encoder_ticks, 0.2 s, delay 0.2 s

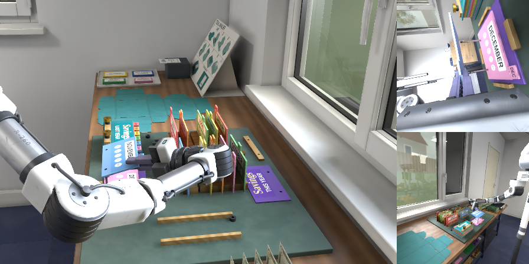R joints 51 59 -94 90 134 -106 -16, 564 111 120, -83 50 -22, 26 1 -97, 3. Torso joints 671. Base. Camera 540 -859 627, 17 90 -40, 98 -18 2
2624,2718,973,3067,3577,841,1865,3,671,0,0,2048

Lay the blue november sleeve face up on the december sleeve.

2621,2712,970,3060,3569,841,1858,0,671,0,0,2048
